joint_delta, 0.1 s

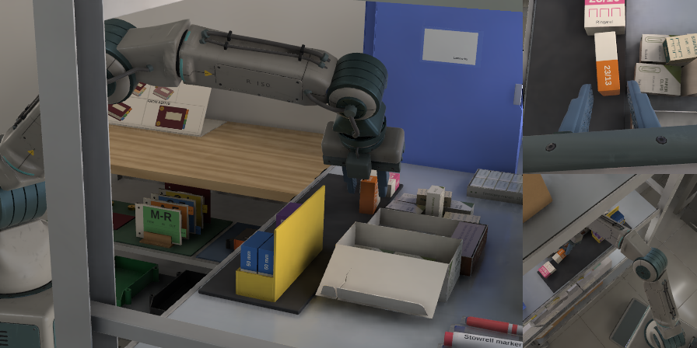R joints 36 42 35 62 13 82 89, 665 -67 54, 9 57 -82, 99 -17 0, 36. Torso joints 552. Base. Camera 662 -1321 498, -12 94 -33, 99 13 2

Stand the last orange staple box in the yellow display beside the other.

R500501500499500501500494
